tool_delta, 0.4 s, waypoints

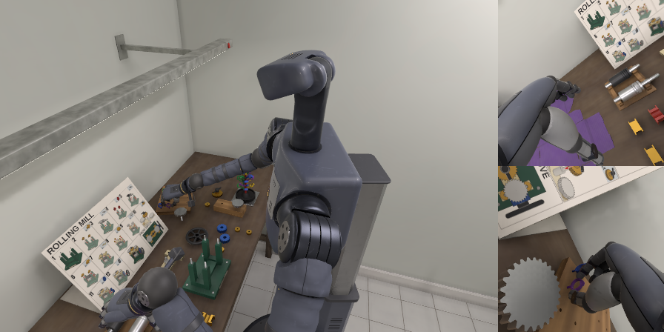R -383 934 1077, -29 91 29, -95 -25 -18, 9, tips 15 29 125, 15 63 126, 6 43 74, -10 41 66, -21 40 60. L -266 692 382, 0 100 0, 96 0 -30, 96, tips 15 12 123, 21 -106 124, 4 -106 125, -13 -107 122, -28 -104 102. Base. Camera 981, 0 55 84, 100 -1 0

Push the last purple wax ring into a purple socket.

R498502494500500500491t500505498i501493498m500500497r500500497l500500497 B500500500
